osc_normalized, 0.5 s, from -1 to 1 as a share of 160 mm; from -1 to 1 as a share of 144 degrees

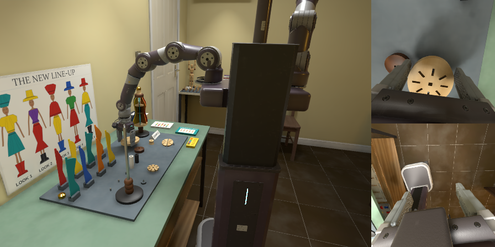R 304 -279 350, 0 0 -100, 0 -100 0, 94. L 136 641 59, 0 0 -100, 44 90 0, 90. Base. Camera -1003 197 621, 93 8 -35, 10 -99 2

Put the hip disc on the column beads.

[-0.002, 0.000, 0.001, 0.000, 0.000, 0.000, -1.00, -0.422, -0.590, 0.072, 0.000, 0.000, 0.000, -0.71, 0.000, 0.000, 0.000]
